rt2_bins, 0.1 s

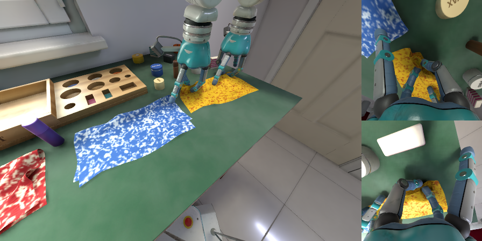R 546 -231 791, 4 4 -100, -73 -69 -5, 3, tips 0 -7 121, 87 0 116, 0 9 120, -87 0 115. L 467 -85 799, 5 3 -100, 74 67 6, 0, tips 0 5 124, 83 0 119, 0 -8 123, -75 0 122. Base. Head -8 48. Camera 155 -11 1003, 66 -9 -74, -14 -99 0

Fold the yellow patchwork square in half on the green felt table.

0 127 128 128 128 128 128 151 128 127 127 128 128 128 128 129 127 128 128 128 128 128 128 128 128 128 255 128 128 128 128 128 128 128 128 128 128 128 128 128 128 128 128 128
